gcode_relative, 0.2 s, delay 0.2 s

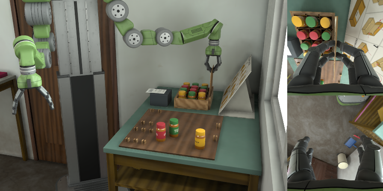R 462 -260 1021, 0 0 -100, 0 100 0, 126, tips 18 -74 147, 18 74 147, -18 74 147, -18 -74 147. L 137 753 1006, -1 0 -100, 54 84 0, 0, tips 18 7 145, 18 -5 146, -18 -6 146, -18 6 146. Base. Camera 1774 -181 1502, -90 28 -33, 30 95 -2

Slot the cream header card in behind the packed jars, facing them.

T2 G91 G1 X-0.3 Y-0.3 Z-11.9
